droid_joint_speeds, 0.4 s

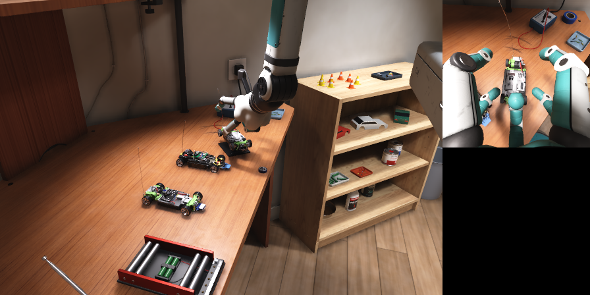R joints 25 53 122 26 -44 137, 528 -301 95, 49 -56 -66, -82 -4 -57, 75, tips 0 -74 146, 70 -23 147, 24 33 147, 13 -17 93, -38 -13 147. Torso joints 765. Camera 295 548 475, 29 -84 -46, -95 -32 -1

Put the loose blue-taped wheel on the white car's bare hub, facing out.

[0.20, -0.04, 0.44, -0.80, -0.46, -0.05, 0.52, 0.000, 0.000, 0.000, 0.000, 0.000, 0.000, 0.000, 0.000, -0.002, 0.000, 0.000, 0.000, 0.000, 0.000, 0.000, 0.000]
